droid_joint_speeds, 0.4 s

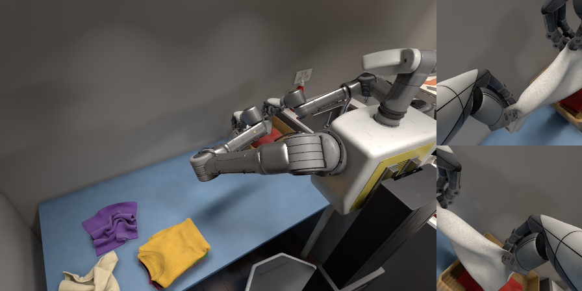R joints 71 48 -94 107 21 -53 90, 688 -84 262, 15 4 -99, 95 27 16, 1, tips 18 45 132, 25 63 135, 6 63 135, -11 58 131. L joints 42 38 -60 111 11 -77 72, 656 102 247, 16 -2 -99, -98 7 -16, 8, tips 17 -42 133, 25 -65 135, 7 -66 136, -11 -60 132. Torso joints 907. Base. Camera -290 688 1081, 68 -33 -66, -40 -92 5

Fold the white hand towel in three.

[0.03, -0.45, -0.01, -0.02, 0.00, -0.43, 0.21, 1.00, 0.000, 0.000, 0.000, 0.000, 0.000, 0.000, 0.000, 0.000, 0.000, 0.000, 0.000, 0.000, -0.34, 0.41, 0.11, 0.28, -0.04, 0.15, 0.04, 1.00, 0.000, 0.000, 0.000, 0.000, 0.000, 0.000, 0.000, 0.000, 0.000, 0.000, 0.000, 0.000, 0.001, 0.000, 0.000, 0.000]
